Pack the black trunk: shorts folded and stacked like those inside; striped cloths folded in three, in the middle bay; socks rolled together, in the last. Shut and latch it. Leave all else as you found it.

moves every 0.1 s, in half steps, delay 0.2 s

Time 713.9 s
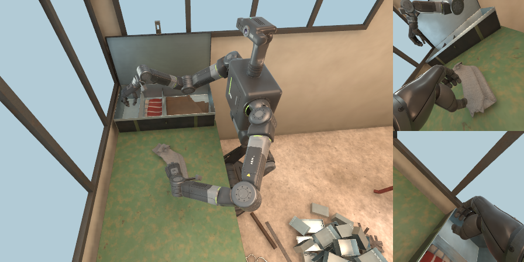C550 R400720486493600498405493470017t515531624i521563625m504563625r487563622l473565610e485714525 L472760389493597524528525407041t515481625i521426625m504425625r487425621l472424609e546691330

L513542480482506496500t500498500i500501500m500501500
L511544486482506496500t500503501m500502500
L507546491487506497500
L506546492492504497500
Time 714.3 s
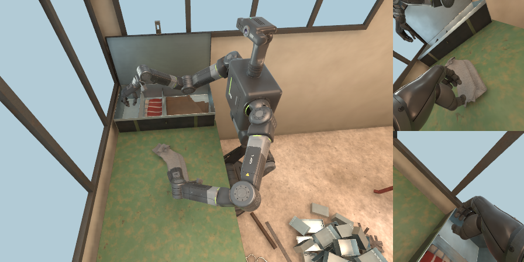C550 R400721486493600498405493470017t515531624i521563625m504563625r487563622l473565610e485714525 L475768385496599515525516404030t516473623i521430625m504427625r487427621l472425609e544690330

L504538495
L503528500
L500514500
L502504501499500502500
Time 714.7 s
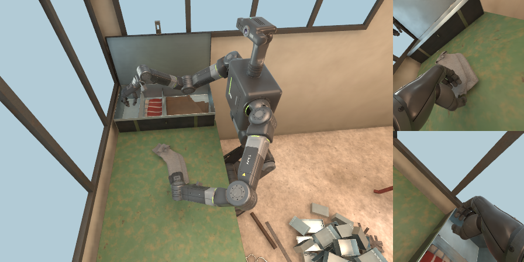C550 R400721486493600498405493470017t515531624i521563625m504563625r487563622l473565610e485714525 L476777383499600509522509403035t515478625i521428625m504428625r487427621l472425609e542694332

hold
hold
hold
hold
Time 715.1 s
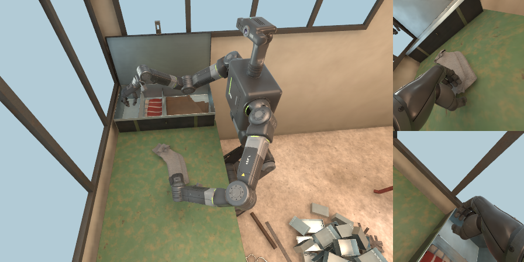C550 R400720486493600498405493470017t515531624i521563625m504563625r487563622l473565610e485714525 L476779383498600509522509403035t515478625i521428625m504428625r487427621l472425609e542695333

hold
L500496503
hold
hold
L502498504
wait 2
L502506501
L502514501
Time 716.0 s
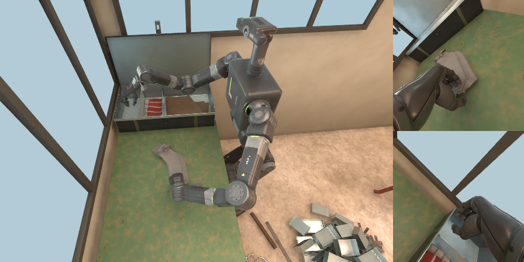C550 R400721486493600498405493470017t515531624i521563625m504563625r487563622l473565610e485714525 L476779383498600509522509403035t515478625i521428625m504428625r487427621l472425609e542695333

L502516501
L502510501
L502506501
hold
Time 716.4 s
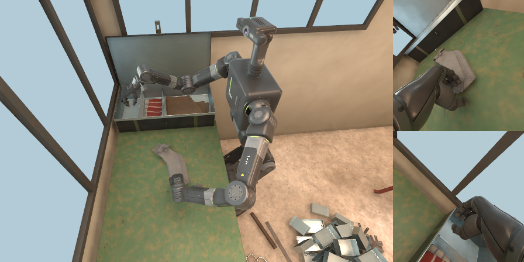C550 R400721486493600498405493470017t515531624i521563625m504563625r487563622l473565610e485714525 L476782383498600509522509403035t515478625i521428625m504428625r487427621l472425609e541697334

Lt499500500m500499500
hold
hold
L502504504t499495500i500504500m500505500r500505500l500506500
L502504507503500500500
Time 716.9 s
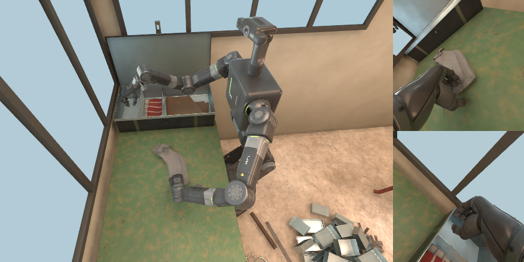C550 R400721486493600498405493470017t515531624i521563625m504563625r487563622l473565610e485714525 L476782383498600509522509403035t516478625i521428625m504428625r487427621l472425609e541697334

L501504508504500501500t499494500i500505500r500505500l500506500
L501504508504500501500t500494499i500505500m500505500r500505500l500505500
L501504508504500501500t500494499i500505500r500505500l500505500
L503504510506500502500t500494500i500505500m500505500r500505500l501505500
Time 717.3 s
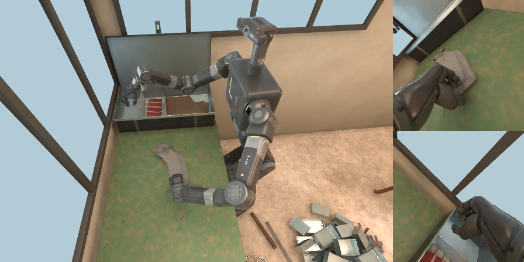C550 R400720486493600498405493470017t515531624i521563625m504563625r487563622l473565610e485714525 L475782383498599510522510403028t515476625i521433625m504432625r487433621l472431609e541697334

L501504508506500502500t500496500i500505500m500505500r500505500l501505500
L502504507506500502500t500496500i500505500m500504500r500505500l500505500e498504503
L503504510507500501500t500494500i500505500m500505500r500505500l500505500
L503504510509500502500i500505500m500505500r500505500l500505500
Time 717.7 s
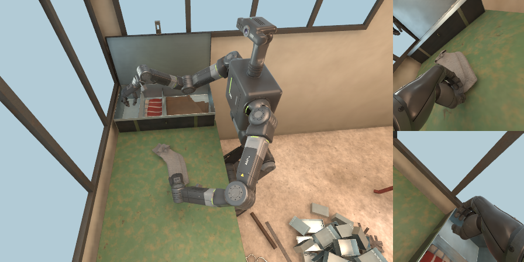C550 R400720486493600498405493470017t515531624i521563625m504563625r487563622l473565610e485714525 L475782385497599513522514403017t516471625i521439625m504439625r487439622l473438609e541698334

L502504507512500502500t500495500i500506500m500505500r500505500l500505500
L503504505513500503500t500494500i500506500m500504500r500505500l500505500
Li500506499m500505500r500505500l500505500
Lt500494500i500507499m500505500r500505500l500505500
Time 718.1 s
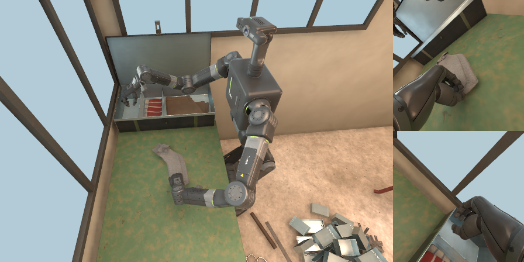C550 R400721486493600498405493470017t515531624i521563625m504563625r487563622l473565610e485714525 L475782386496598520522520405005t515465625i521446626m504444625r487446622l472444609e542699335

Lt500494500m500505500r500505500l500504500
Lt500493500m500506500
Lt500489496m500503498
Lt502473489i498515494m501507496
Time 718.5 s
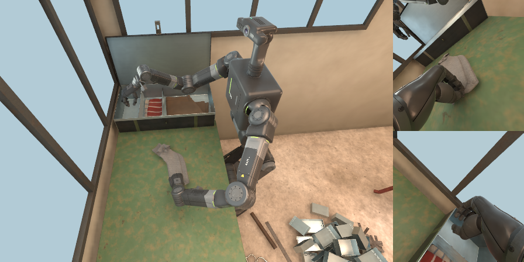C550 R400720486493600498405493470017t515531624i521563625m504563625r487563622l473565610e485714525 L475782386495597522522523405000t515462626i521448626m504448626r487452622l472450609e542700335

Lt505460479i497522489m501511493
Lt506457476i498525488m501512494
hold
hold
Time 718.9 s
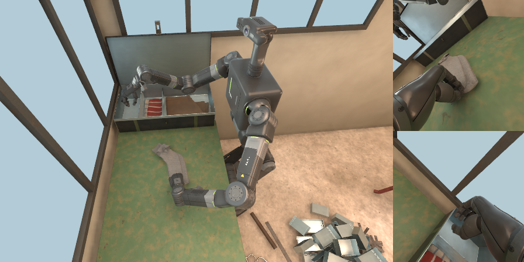C550 R400721486493600498405493470017t515531624i521563625m504563625r487563622l473565610e485714525 L475782386495597522522523405000t515461625i521448626m504450625r487453622l472451609e542700335

hold
hold
L503498502494502498500
L503492505487502497500
L501482508478500495500
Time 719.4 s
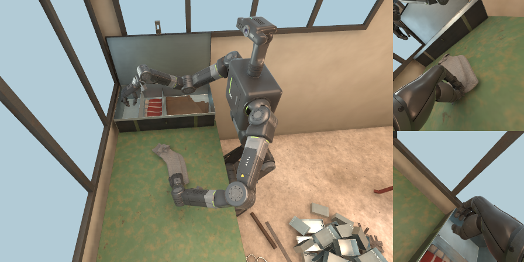C550 R400720486493600498405493470017t515531624i521563625m504563625r487563622l473565610e485714525 L475782386495597523522523405000t516461625i522448626m508450626r487453622l472451609e542700335

L500476510474500494500
L500472513471500492500
L500478516469500494500
L499480517469502494500e462462506
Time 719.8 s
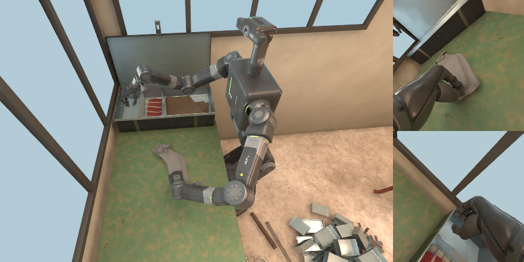C550 R400721486493600498405493470017t515531624i521563625m504563625r487563622l473565610e485714525 L475779387498600510522510403000t516461625i522448626m508450626r487453622l472451609e540695334

L499482517469502494500
L496484518469500494500
L498486519472500493500
L500490513482500496500
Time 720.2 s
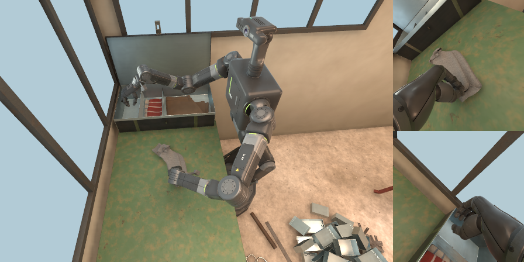C550 R400721486493600498405493470017t515531624i521563625m504563625r487563622l473565610e485714525 L475776389503599488521488403000t516460625i522448626m508450626r487453622l472451609e533688335

hold
hold
hold
hold
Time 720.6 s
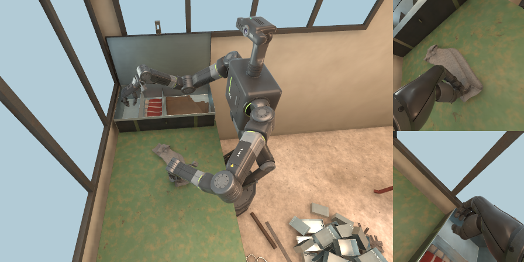C550 R400721486493600498405493470017t515531624i521563625m504563625r487563622l473565610e485714525 L474774391506597475521475405000t516460625i522448626m508450626r487453622l472451609e528685337

hold
L504498495502500501500
L510498487506500502500
L517498478510500503500
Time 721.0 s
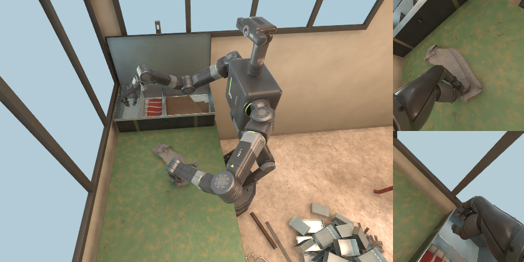C550 R400721486493600498405493470017t515531624i521563625m504563625r487563622l473565610e485714525 L474774391505597476521475405000t516460625i522448626m508450626r487453622l472451609e528686337

L522500472513502503500
L521500468516502502500
L519502469516502502500
L519504469516502502500
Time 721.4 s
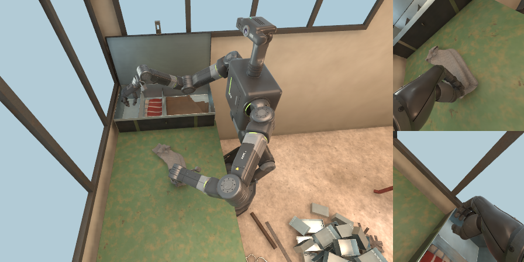C550 R400720486493600498405493470017t515531624i521563625m504563625r487563622l473565610e485714525 L477774386503598483520483404000t516460625i522448626m508450626r487453622l472451609e533686334

L518508471513502503500
L514506476512500502500
L511504483509500502500
L507502491
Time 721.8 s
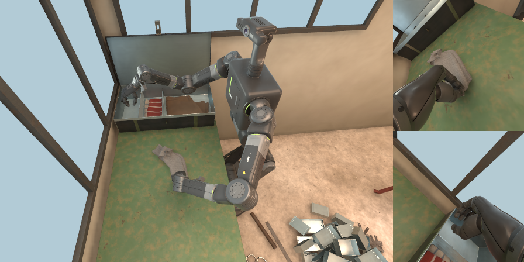C550 R400721486493600498405493470017t515531624i521563625m504563625r487563622l473565610e485714525 L481776380501600493519493402000t516460625i522448626m508450626r487453622l472451609e541687331

L504500498502502501500
hold
hold
hold
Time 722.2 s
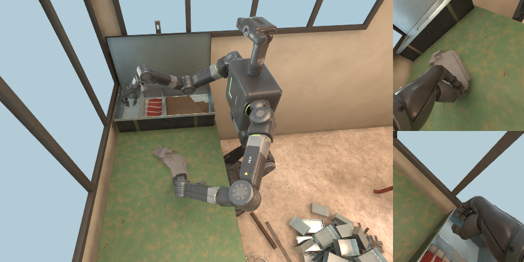C550 R400720486493600498405493470017t515531624i521563625m504563625r487563622l473565610e485714525 L482776378501600497519497402000t516460625i522448626m508450626r487453622l472451609e544688330

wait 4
L501494506494500498500
L501490511487500497500
L501486518480500497500e473478504
L499484520475500496500
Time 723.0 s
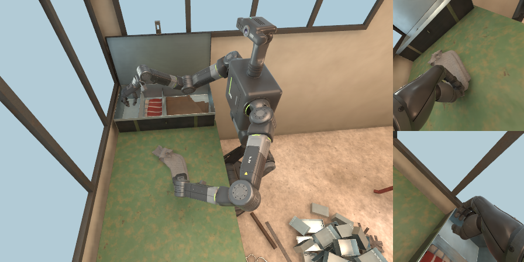C550 R400720486493600498405493470017t515531624i521563625m504563625r487563622l473565610e485714525 L482776379501600495519495402000t516460625i522448626m508450626r487453622l472451609e543688330

L497486523473500496500
L499492524471500495500
L500498523471500495500
L498498522471500495500
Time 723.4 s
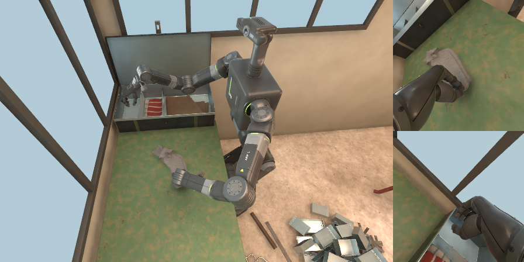C550 R400721486493600498405493470017t515531624i521563625m504563625r487563622l473565610e485714525 L481774382504598479518479404000t516460625i522448626m508450626r487453622l472451609e537684331

L498500522472500493500
L497500523471500495500
L498500522471500495500
L498500522471500495500
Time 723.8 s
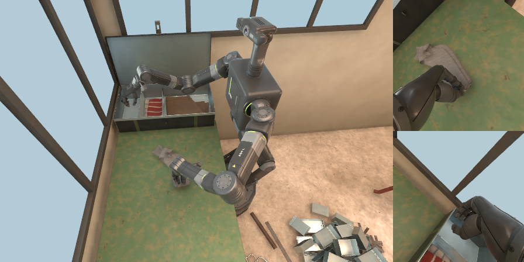C550 R400720486493600498405493470017t515531624i521563625m504563625r487563622l473565610e485714525 L481774385508591460517459410000t516460625i522448626m508450626r487453622l472451609e528683336

L498502522471500495500
L498506522471500495500e447500547
L498510522471500495500e445500553
L498512519471500495500e452510554
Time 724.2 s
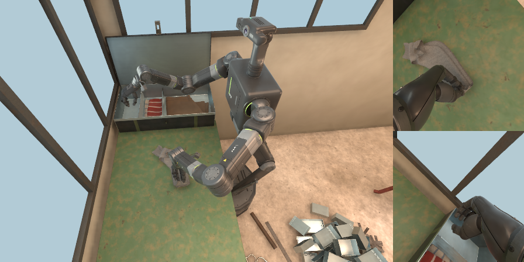C550 R400721486493600498405493470017t515531624i521563625m504563625r487563622l473565610e485714525 L480774389511581443515441420000t516460625i522448626m508450626r487453622l472451609e518684344

L499516520473502496500e455516556
L499518520473502496500
L500518516477500497500
L501512511482500496500
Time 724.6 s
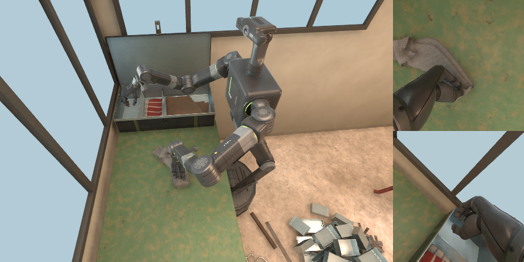C550 R400721486493600498405493470017t515531624i521563625m504563625r487563622l473565610e485714525 L479776392514567427513426434000t516460625i522448626m508450626r487453622l472451609e508685355

L501506506
hold
hold
hold
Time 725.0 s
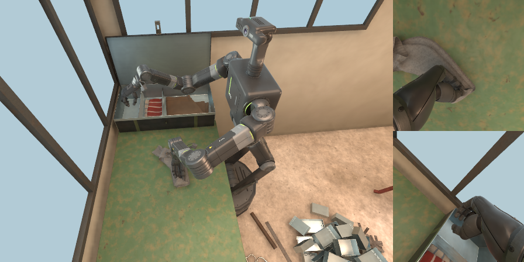C550 R400721486493600498405493470017t515531624i521563625m504563625r487563622l473565610e485714525 L479779394515557419510418444000t516460625i522448626m508450626r487453622l472451609e503688363

hold
hold
L504498498
L502500497
hold
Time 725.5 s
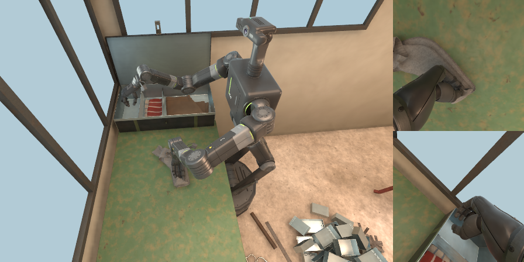C550 R400721486493600498405493470017t515531624i521563625m504563625r487563622l473565610e485714525 L479779394515558420511418443000t516460625i522448626m508450626r487453622l472451609e503688363

hold
hold
Lt504463480i497521490m497509494r500497500l500498500
Lt501485493i499503498m497497498r500492500l498490501
Lt500512499i499484500m497481500r499474502l499479501
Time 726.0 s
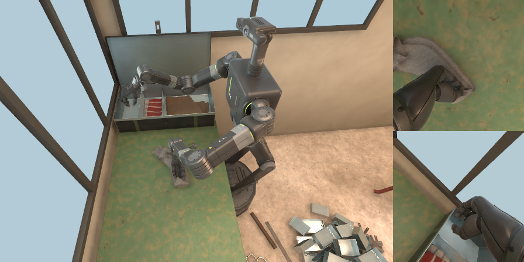C550 R400721486493600498405493470017t515531624i521563625m504563625r487563622l473565610e485714525 L479779394515558420511418443000t516460625i522448626m508450626r487453622l472451609e503688363

Lt500523500i499480500m499476501r499474501l500478500
Lt500528500i499480499m499478500r501483499
Lt499515500m499479501r501489498l501491499
L503506502t500504500i500492499m499479501r501490499l501495499
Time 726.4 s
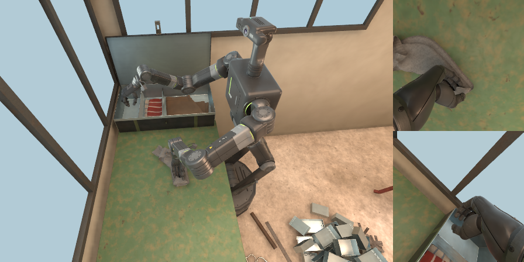C550 R400720486493600498405493470017t515531624i521563625m504563625r487563622l473565610e485714525 L479778394515557420511418444024t515474625i521432626m505438624r487432622l471429610e503688362

Lt500499500i500492500m499479502r501491500
Lm499478502r500491501
Lt500499500i501493500m499477503
Lm499477503r500492501
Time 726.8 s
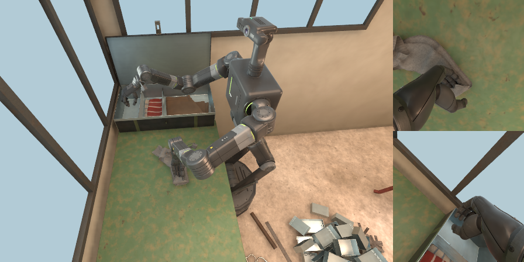C550 R400720486493600498405493470017t515531624i521563625m504563625r487563622l473565610e485714525 L479778393515558420512419443038t515482624i521426625m504432622r488426620l472422609e503687362

L505510504m499476503
Li500494501m499475503r499493501
L505508504498500496500m499475503
L505508507m499475503
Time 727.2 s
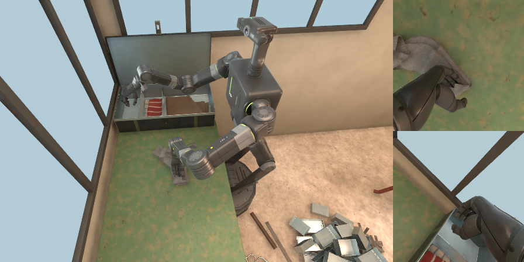C550 R400720486493600498405493470017t515531624i521563625m504563625r487563622l473565610e485714525 L479777394514558420512419443040t515482624i521424624m504429623r488423621l472422609e503687362

L504506508i500496501m499475502
L503506515m499475502r500497500
L502502520i500498501r500498500
L501496524504500498500r500499500
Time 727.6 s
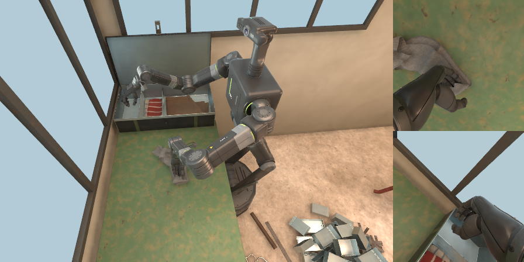C550 R400721486493600498405493470017t515531624i521563625m504563625r487563622l473565610e485714525 L479776394515558420512419443043t515482624i521422625m504425625r487421622l472422609e503687362

L501486521513500500500i501500500r500501500
L502480514522500502500i500502500m499482500r500503500
L505476504529500505500i500503499m500489499r500504500
L507476495533500506500i500503499m500498499
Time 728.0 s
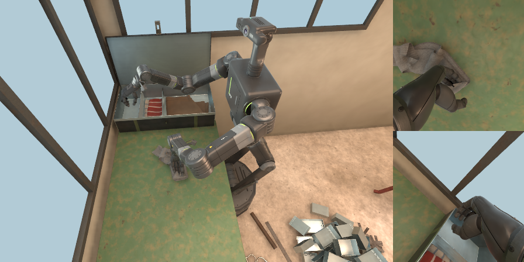C550 R400721486493600498405493470017t515531624i521563625m504563625r487563622l473565610e485714525 L478774399515563424512422438051t515482624i521421626m503411627r487420622l472422609e503686362

L505476491533500506500m501509500
L503478490533500506500i500501500m501517499
L503482490533500506500m501516499
L504488485535500505500m500510499
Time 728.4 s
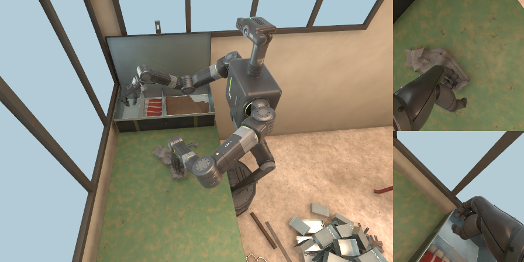C550 R400720486493600498405493470017t515531624i521563625m504563625r487563622l473565610e485714525 L478770399511579440515439422049t515482624i521425625m504411626r487423622l472422609e510684351

L504490482536500506500e555496454
L505492478535500507500
L504490475533500506500
L504492473533500506500
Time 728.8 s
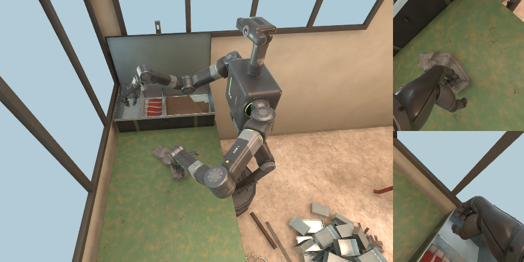C550 R400721486493600498405493470017t515531624i521563625m504563625r487563622l473565610e485714525 L479769396508592462517461410042t515482624i521425625m504424625r487424622l472422609e521683341

L504494470533500506500
L505496465535498507500
L504496463535498507500
L504498470526500506500
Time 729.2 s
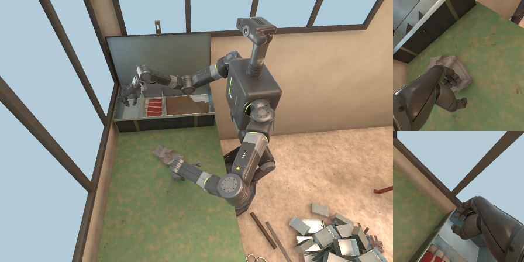C550 R400721486493600498405493470017t515531624i521563625m504563625r487563622l473565610e485714525 L479768391503599485518484403042t515482624i521425625m504424625r487424622l472422609e533684333

L502498484
hold
L500498503500500500500
hold
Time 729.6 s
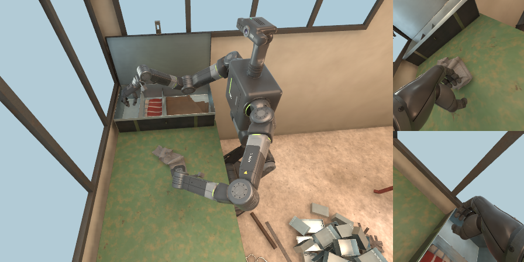C550 R400720486493600498405493470017t515531624i521563625m504563625r487563622l473565610e485714525 L479768386500600500519500402042t515482624i521425625m504424625r487424622l472422609e542686330

hold
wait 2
L502496504
hold
hold
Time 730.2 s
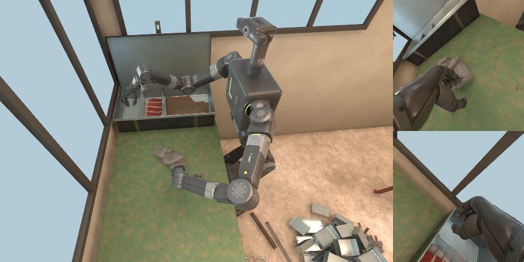C550 R400720486493600498405493470017t515531624i521563625m504563625r487563622l473565610e485714525 L479768386500600500519500402042t515482624i521425625m504424625r487424622l472422609e542686330

hold
L500502510t500501500i500499500m500499500l500499500
L497506520502498501500
L495514529503496500500
L492520532503496500500
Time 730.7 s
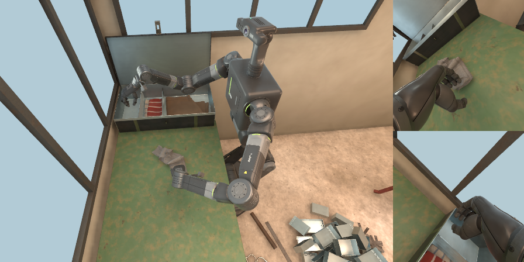C550 R400720486493600498405493470017t515531624i521563625m504563625r487563622l473565610e485714525 L479768387500600500519500402043t515482624i521425625m504424625r487424622l472422609e542686330

L494524531502496501500
L494528526502494501500e483512512
L498528519
L499530514502498501500
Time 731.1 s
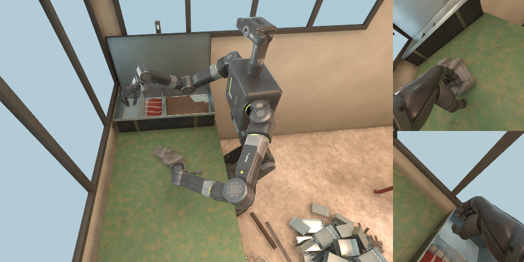C550 R400721486493600498405493470017t515531624i521563625m504563625r487563622l473565610e485714525 L477772393500600502521502402044t515483624i521424625m504423625r487424622l472421609e538689332

L501526511
L502520507
L500510503
hold
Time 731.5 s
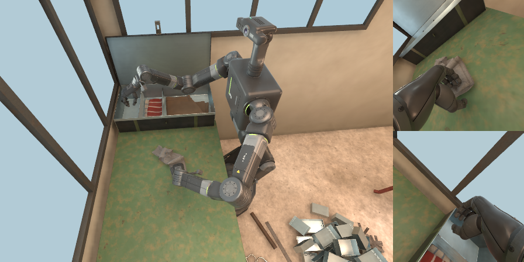C550 R400721486493600498405493470017t515531624i521563625m504563625r487563622l473565610e485714525 L477778396500600503523503403044t515483624i521424625m504423625r487424622l472421609e536692334

hold
hold
L503506500
L502514501
L502516501
